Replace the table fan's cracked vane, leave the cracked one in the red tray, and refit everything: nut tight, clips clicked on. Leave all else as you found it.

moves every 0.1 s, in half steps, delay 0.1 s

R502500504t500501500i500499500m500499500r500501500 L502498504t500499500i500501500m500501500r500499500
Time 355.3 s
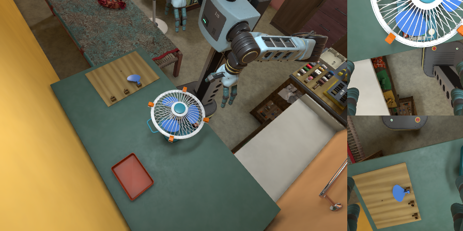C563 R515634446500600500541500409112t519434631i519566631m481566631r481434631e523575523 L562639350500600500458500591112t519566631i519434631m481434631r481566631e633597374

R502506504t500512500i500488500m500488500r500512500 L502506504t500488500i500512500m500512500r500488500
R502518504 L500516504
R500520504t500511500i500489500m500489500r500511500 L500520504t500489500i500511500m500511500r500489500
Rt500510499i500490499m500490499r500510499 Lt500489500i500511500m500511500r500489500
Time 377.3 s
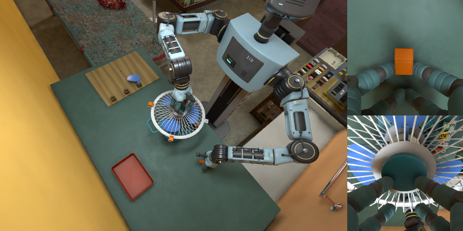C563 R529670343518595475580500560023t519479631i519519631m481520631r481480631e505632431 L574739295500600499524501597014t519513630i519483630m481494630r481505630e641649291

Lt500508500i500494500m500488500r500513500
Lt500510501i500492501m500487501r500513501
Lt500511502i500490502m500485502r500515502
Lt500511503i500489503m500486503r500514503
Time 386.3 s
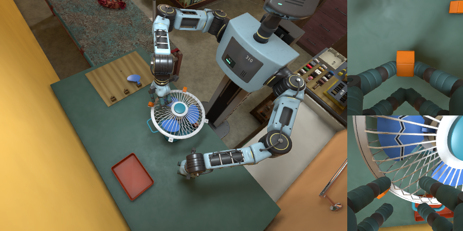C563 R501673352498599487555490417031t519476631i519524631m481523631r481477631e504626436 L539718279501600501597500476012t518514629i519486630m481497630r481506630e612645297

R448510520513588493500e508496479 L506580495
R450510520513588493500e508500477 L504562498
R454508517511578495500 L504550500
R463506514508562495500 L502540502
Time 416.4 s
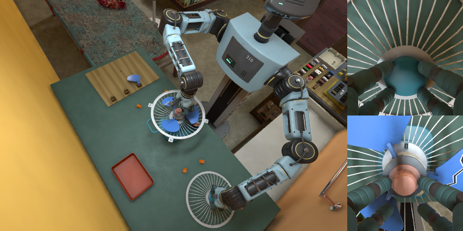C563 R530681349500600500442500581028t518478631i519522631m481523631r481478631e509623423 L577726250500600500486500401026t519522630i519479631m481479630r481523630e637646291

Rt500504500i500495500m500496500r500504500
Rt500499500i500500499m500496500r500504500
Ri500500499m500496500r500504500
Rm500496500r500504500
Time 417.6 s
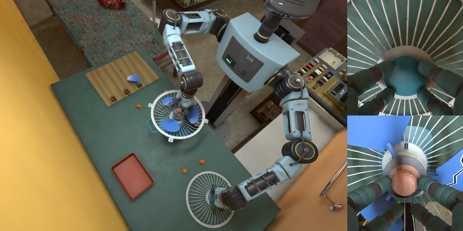C563 R530681349500600500442500581026t518479631i519521631m481514631r481491631e509623423 L577726250500600500486500401026t519522630i519479631m481479630r481523630e637646291

Rt500529485i500459474m500460471r500536470
R500500502500496500500t500531483i500456469m500462469r500536468
R498498504500476500500t500531483m500463469
R495498509500456500500e498498504
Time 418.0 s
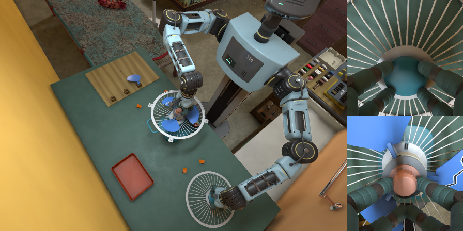C563 R530682349500600500441500581020t518482630i519518630m481507628r481497628e509623423 L577726250500600500486500401026t519522630i519479631m481479630r481523630e637646291

R497498508500460500500i500456468
R496498504500476500500
hold
R500498502
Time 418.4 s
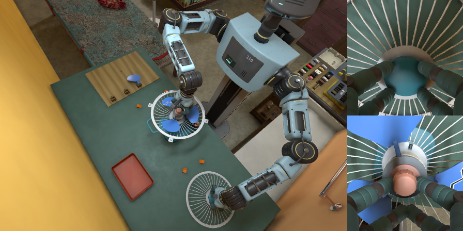C563 R530682350500600500426500567019t519482630i519518630m481506628r481497628e509623424 L577726250500600500486500401026t519522630i519479631m481479630r481523630e637646291

hold
R498498502500492500500 L500506504t499490497
R493498507500452500500 Lt499494498i500512496m500511496r500488496
R487498509500406500500 Lt499500500i500501499m500501499r500497499
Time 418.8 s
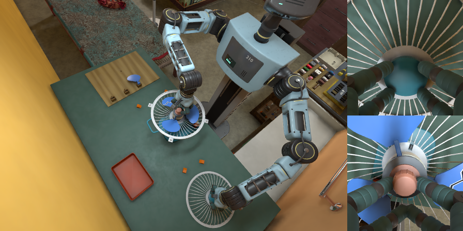C563 R530682350500600500423500564019t519482630i519518630m481506628r481497628e509623424 L577726250500600500486500401026t519522630i519479631m481479630r481523630e637646291

R481498510500374500500e493510511 Lt499505501i500494501m500494501r500504501
R479498506500364500500e495508509 Lt499506501i500493501m500493501r500505501
R478498500500360500500e498506502 Lt500506501i500492501m500492501r500506501
R479498496500360500500 Lt500505501i500493501m500493501r500506501
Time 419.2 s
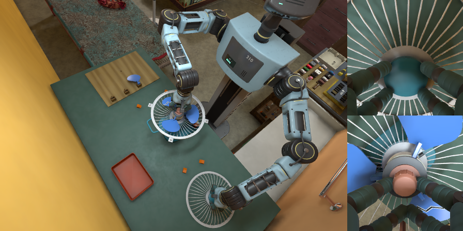C563 R526682351500600500400500496019t518482630i519518630m481506628r481497628e508625425 L577726250500600500486500401034t518526631i519476631m481476631r481524630e637646291

R481498492500360500500 Lm500497501r500506501
R483498490500360500500 L500498502i500499500m500500501r500506501
R486498485500360500500e505510487 L502486504i500501500m500501500
R490498483500360500500e508506481 L500472504t500497499i500506499m500505499r500495499
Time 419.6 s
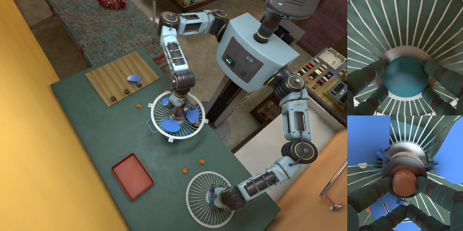C563 R523681349500600500437500422019t518482630i519517630m481506628r481497628e508627425 L577726250500600500486500401042t519530631i519471631m481471632r481530631e637647291

R494498483500360500500e510504479 L501458506500502500500t500492498i500511497m500510497r500488497
R500498480500360500500e510506481 L497450512500504500500m500510497r500487497
R504498481500360500500e511506475 L493436531500510500500t500498499i500503499m500503499r500496499
R508498483500360500500e512504477 L484424552500516500500t500508501i500491501m500491501r500508501
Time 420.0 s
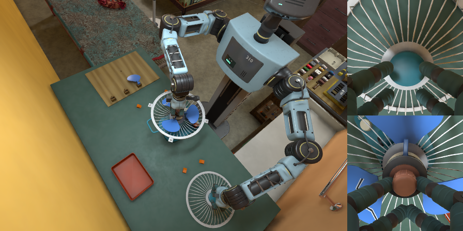C563 R522681346500600500518500402019t518482630i519517630m481506628r481497628e509628422 L577719251500600500484500401026t519523630i519480629m481480629r481520629e639644290

R512498485500360500500 L480412571502522500500t500513501i500484502m500484502r500516502
R517498488500360500500 L475408583502526500500r500515502
R519498492500360500500 L473406587502526500500m500491501
R522498496500360500500e507502489 L472406590500528498500
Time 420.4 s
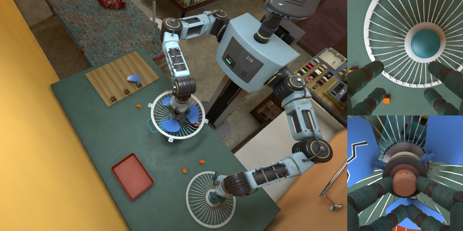C563 R524681343500600500586500449019t518482630i519517630m481506628r481497628e511629419 L573704263500600500472500404051t519534631i519467631m481467631r481533631e644639290

R522498500500360500500e505498493 L472408590500528498500
R523498504500360500500 L472406592502528500500e482470500
R521498510500360500500 L472406592502528500500e478470500
R520498514500360500500 L472406592502528500500e470466501
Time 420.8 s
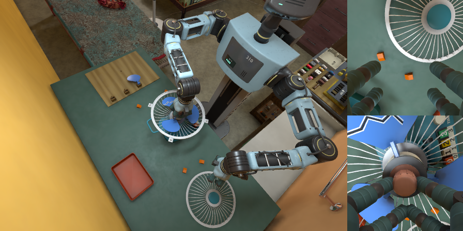C563 R528681342500600500595500531019t518482630i519518630m481506628r481497628e512629417 L568688278500600499456499410055t519535631i519465631m481464631r481536631e644635290

R516498518500360500500 L472408590502528498500
R514498521500360500500 L472408590502528498500
R509498523500360500500 L471410588502528500500
R505498524500368500500 L475416581500526500500
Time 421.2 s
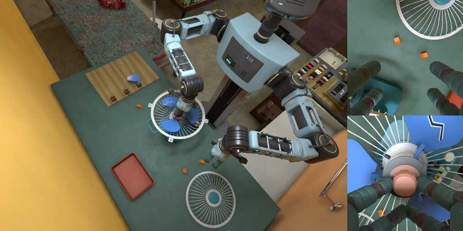C563 R531681345500600500539500592019t518482630i519518630m481506628r481497628e511630418 L562672293500600500441500419055t519535631i519464631m481464631r481536631e639629290

R502498518500408500500 L479432567500520500500
R501498510500452500500 L485450550500516500500
L491472531
L498488514502504500500
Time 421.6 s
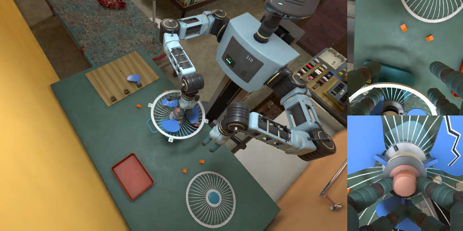C563 R531681347500600500489500599019t518482630i519518630m481506628r481497628e510632420 L559661303500600499432499427055t519535631i519464631m481464631r481536631e632625291

L501496506
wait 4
L500500504
hold
hold
L500498504
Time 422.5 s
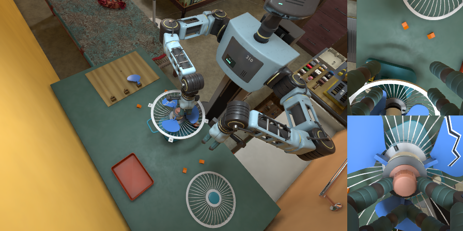C563 R531681347500600500489500599019t518482630i519518630m481506628r481497628e510632420 L558660304500600500431500427055t519535631i519464631m481464631r481536631e631624291

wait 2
Rt500523489i500464478m500470479r500529478
Rt500508497i500486495m500489494r500511494
Rt500499500i500501500m500501500r500499500
Rt500497500i500503500m500503500r500497500
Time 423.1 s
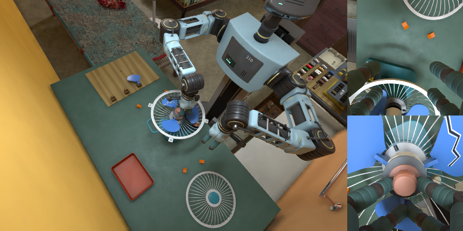C563 R531681347500600500489500599021t518481630i519518630m481507628r481497628e510632420 L558660305500600500431500427055t519535631i519464631m481464631r481536631e631624291

R502498502t500495500i500505500m500504500r500495500
Rt500493500i500506500m500512501r500485501
Rt500495501i500506500m500513502r500484502
R500498504t500500501i500501500m500511502r500486502
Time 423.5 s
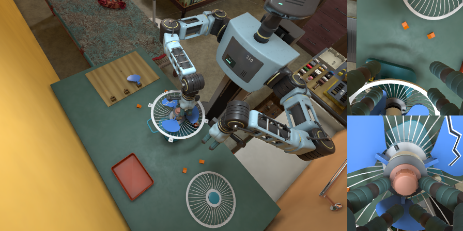C563 R531681347500600500489500599032t518475630i519524631m481515629r481488629e510632420 L558660304500600500431500427055t519535631i519464631m481464631r481536631e631624291

R500498502500508500500m500507501
R500498496500550500500t500502500r500495501e504494496
R499498488500596500500
R496498482500630500500
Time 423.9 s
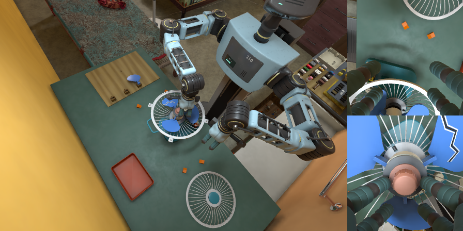C563 R531681346500600500505500600032t518476631i519524631m481523631r481477631e510631420 L558660305500600500431500427055t519535631i519464631m481464631r481536631e631624291

R492498483500642500500e510494483
R488498485498644500500e508490485
R483498488498644500500e505490493
R479498494498646500500 Le496492502
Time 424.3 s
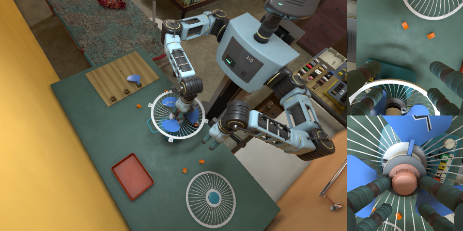C563 R530681343500600500578500562032t518476631i519524631m481524631r481476631e511630417 L558660304500600500431500427055t519535631i519464631m481464631r481536631e631624292

R478500498500646500500
R478500502500646500500
R479498508500644500500
R481498512500644500500e495494509
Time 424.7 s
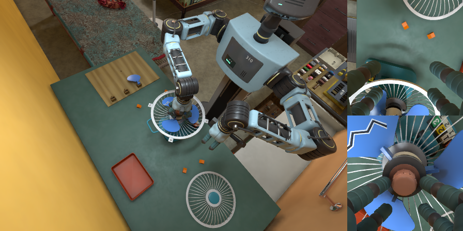C563 R526681342500600500598500478032t518476631i519524631m481524631r481476631e512629417 L558660304500600500431500427055t519535631i519464631m481464631r481536631e631623292

R482498518500646500500e492492517
R486498522500646500500e492488517
R490500523500646500500
R495498525500646500500
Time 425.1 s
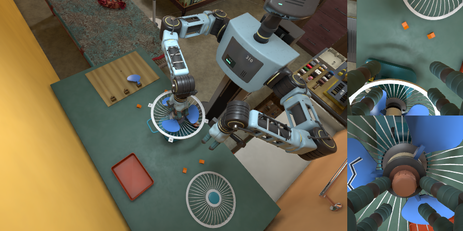C563 R523681345500600500545500411032t518476631i519524631m481524631r481476631e510628420 L558660304500600500431500427055t519535631i519464631m481464631r481536631e631623292

R499500526500646500500
R505498526500646500500e492492519
R511500525500646500500e494488517
R514498521500646500500e497486510
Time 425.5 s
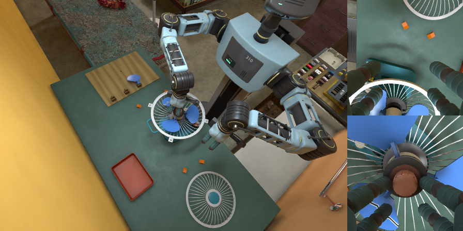C563 R523681348500600500459500409032t518476631i519524631m481524631r481476631e508627424 L558660305500600500431500427055t519535631i519464631m481464631r481536631e631623292

R518498518500646500500
R521498512500644500500
R523500510500644500500
R523500504500646500500e505486493
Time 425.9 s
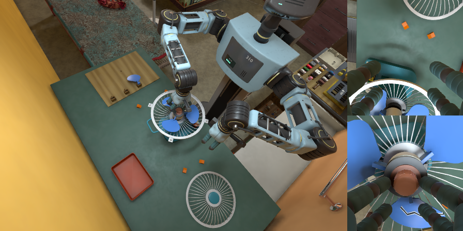C563 R526681351500600500403500474032t518476631i519524631m481524631r481476631e508625426 L558660305500600500431500427055t519535631i519464631m481464631r481536631e631623292

R524500499500646500500
R521498494500646500500
R519498492500638500500t500504500i500496500m500496500r500505500
R513498493500596500500
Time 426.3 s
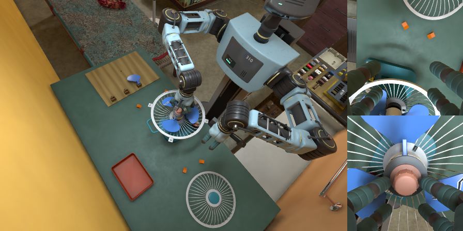C563 R529681350500600500419500559031t518476631i519524631m481524631r481476631e509623424 L558660305500600500431500427055t519535631i519464631m481464631r481536631e631623292

R508500497500550500500t500504500
Rt500504500i500496500m500496500r500505500
Rt500504500i500501500m500496500r500505500
R500498504t500499500
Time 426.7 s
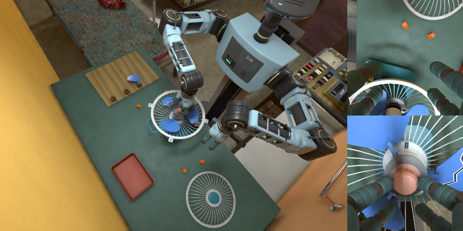C563 R531681349500600501442500582024t518481631i519521631m481519631r481482631e510623423 L558660304500600500431500427055t519535631i519464631m481464631r481536631e631623292

Rm500496500r500505500
Rm500496500r500505500
hold
Rm500496500r500505500
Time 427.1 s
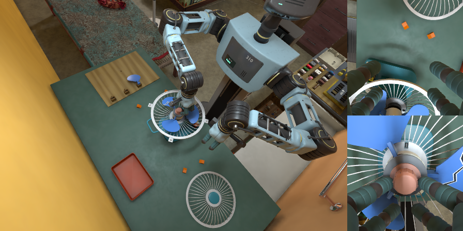C563 R531681349500600501442500581026t518480631i519522631m481515631r481487631e510623423 L558660304500600500431500427055t519535631i519464631m481464631r481536631e631623292

Rm500496500r500505500
Rr500505500
Rm500496500r500505500
Rm500496500r500504500
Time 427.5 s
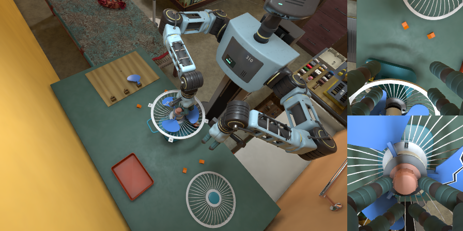C563 R531681349500600501442500581026t518479631i519522631m481511631r481492631e510623423 L558660304500600500431500427055t519535631i519464631m481464631r481536631e631623292

hold
Rm500496500
Rm500496500
Rt500505499i500492498m500492497r500509496
Rt500518493i500473489m500475485r500527483
Rt500499501i500496501m500497500r500502500
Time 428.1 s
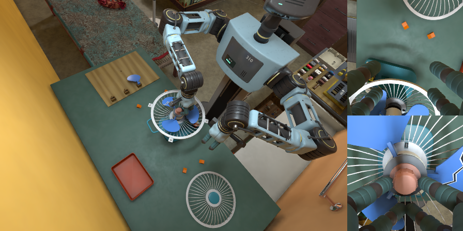C563 R531681349500600501442500581025t518480631i519521631m481507631r481494631e510623423 L558660304500600500431500427055t519535631i519464631m481464631r481536631e631623292

Rt500510497i500485495m500483492r500517491
Rt500522490i500468483m500467477r500532476
R500500504498492500500t500532481i500456468m500457460r500543459
R495500507498450500500i500457469r500542460e497500506
R489498513500404500500i500456468m500458461r500542460
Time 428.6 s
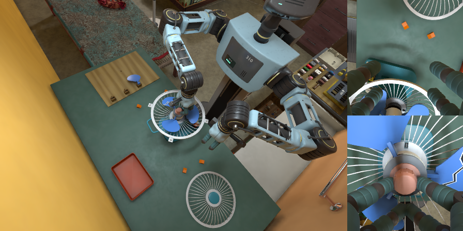C563 R531681349500600500441500581019t518483630i519518630m481506631r481496631e510623423 L558660304500600500431500427055t519535631i519464631m481464631r481536631e631623292

R483498514500370500500t500530483m500458461
R479498510500358500500e493512511
R477498507500356500500e495510509
R478498500500354500500e496512504
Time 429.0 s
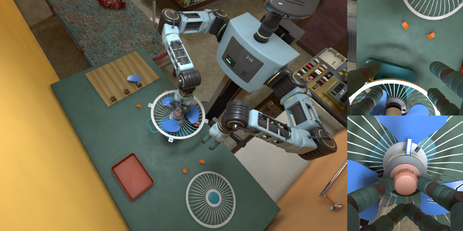C563 R528681351500600500403500526019t518483630i519518630m481505631r481496631e508624425 L558660305500600500431500427055t519535631i519464631m481464631r481536631e631623292

R479498494500354498500e500512496
R481498490500354498500e501514492
R484498486500354498500e504510485
R488498481500354500500e506510483
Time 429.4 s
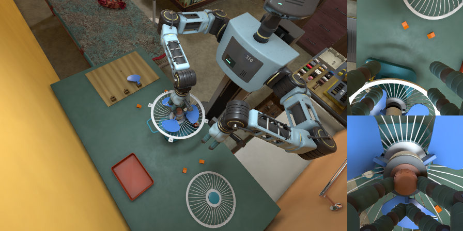C563 R524681351500600500419500442019t518483630i519518630m481505631r481496631e508626425 L558660305500600500431500427055t519535631i519464631m481464631r481536631e631623292

R494498479500354500500e508512481
R498498478500354500500e510508479
R504498477500354500500e511508475
R510498479500354500500e512506477
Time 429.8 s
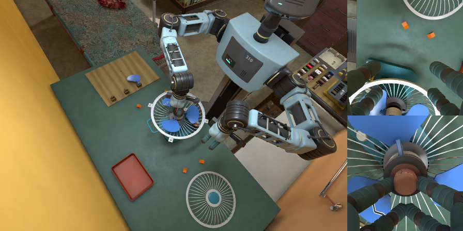C563 R522681347500600500494500400019t518483630i519518630m481505631r481496631e509628423 L558660305500600500431500427055t519535631i519464631m481464631r481536631e631623292

R514498480500354500500e512510477
R518498484500354500500e512504479
R523498487500354500500
R525498493500354500500
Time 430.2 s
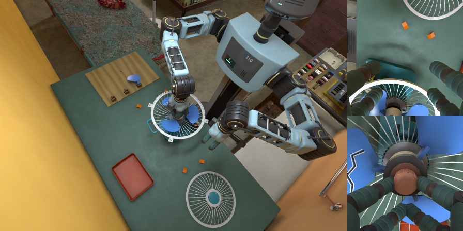C563 R523681343500600500574500432019t518483630i519518630m481505631r481496631e511629419 L558660304500600500431500427055t519535631i519464631m481464631r481536631e631623292

R526498499500354500500
R526498503500354500500e503506494
R527498509500354500500e502504496
R524498514500354500500e498500504
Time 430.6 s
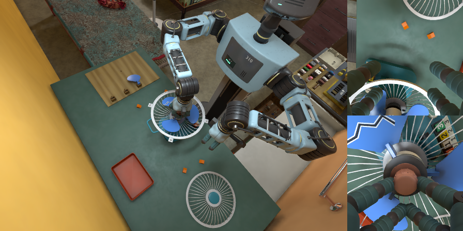C563 R527681342500600500599500515019t518483630i519518630m481505631r481496631e512630417 L558660304500600500431500427055t519535631i519464631m481464631r481536631e631623292

R520498520500354500500e496504504
R517498522500354500500e493502513
R511498525500354500500
R507498525500364500500
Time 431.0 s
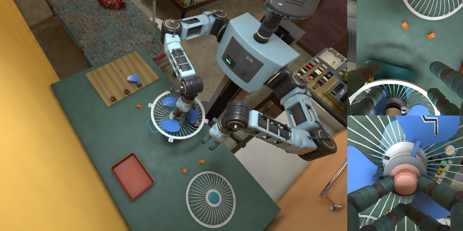C563 R531681344500600500551500586019t518483630i519518630m481505631r481496631e511630418 L558660304500600500431500427055t519535631i519464631m481464631r481536631e631623292

R504498520498404500500
hold
R501498506500484500500
hold
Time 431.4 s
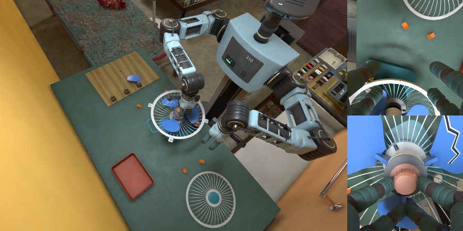C563 R531681347500600500490500599019t518483630i519518630m481505631r481496631e510631420 L558660304500600500431500427055t519535631i519464631m481464631r481536631e631623292

hold
Rt500523489i500464478m500465473r500535472
Rt500508497i500486495m500486493r500514493
Rt500499500i500501500m500501500r500499500
Rt500497500i500503500m500503500r500497500
Rt500496500i500505500m500505500r500495500
